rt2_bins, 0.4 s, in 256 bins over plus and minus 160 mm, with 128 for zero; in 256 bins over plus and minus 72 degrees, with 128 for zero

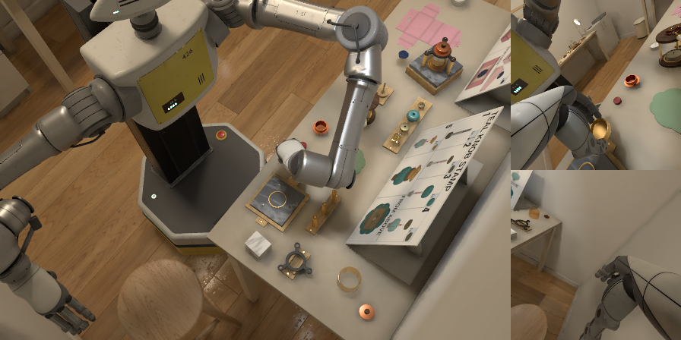R 385 -554 242, 0 0 -100, 100 0 0, 104, tips 9 -10 133, 25 112 135, 7 113 135, -11 113 131. L 469 74 75, -1 1 -100, 94 -34 -1, 37, tips 14 -24 134, 26 -77 135, 6 -77 135, -11 -46 60. Base. Camera 888 -371 1301, -36 26 -89, 71 70 -8

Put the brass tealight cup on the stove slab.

0 128 128 128 128 128 128 0 128 128 128 128 128 128 128 128 128 128 128 128 136 68 115 128 128 133 201 128 128 128 128 128 128 128 128 128 128 128 128 128 128 128
